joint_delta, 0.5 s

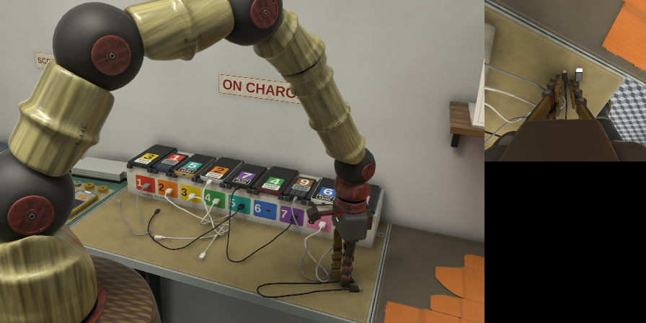R joints 46 32 36 77 -1 33 25, 465 -453 20, 2 -3 -100, -94 -34 0, 16. Torso joints 268. Base. Camera -448 -409 682, 89 20 -40, 23 -97 3

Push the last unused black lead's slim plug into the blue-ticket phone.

R500502499499500501500484 B500500500
